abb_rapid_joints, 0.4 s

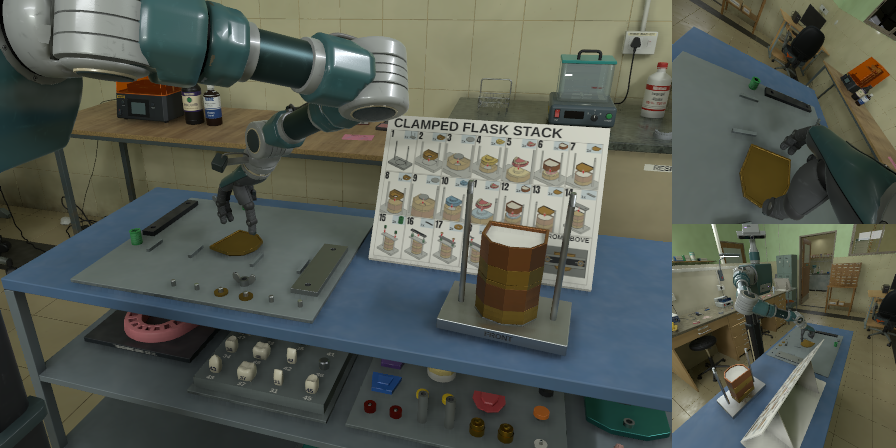R joints 70 43 -104 96 76 -28 -7, 504 -51 917, -1 0 -100, 46 89 0, 73, tips 15 3 125, 24 91 126, 6 91 126, -10 40 66, -21 39 60. Torso joints 847. Base. Camera -450 -585 1397, 86 29 -41, 31 -95 -2
MoveAbsJ [70.5,43.4,-104.3,96.4,75.8,-28.2,-7.0], vmax, fine, tool0;
g_MoveTo 73.3;
Set_thumb [15.1,2.9,124.9];
Set_index [24.0,91.2,126.1];
Set_middle [6.2,91.3,125.7];
Set_ring [-10.1,40.2,66.1];
Set_little [-21.1,38.8,59.7];
Set_torso [847.2];
Set_base [0.0,0.0,0.0];

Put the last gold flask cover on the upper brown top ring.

MoveAbsJ [67.9,42.0,-104.3,93.7,74.6,-25.7,-7.6], vmax, fine, tool0;
g_MoveTo 95.8;
Set_thumb [15.1,-9.0,123.9];
Set_index [24.0,101.9,125.6];
Set_middle [6.1,101.6,125.6];
Set_ring [-10.3,40.1,66.0];
Set_little [-20.8,38.8,59.7];
Set_base [-0.1,0.0,0.0];
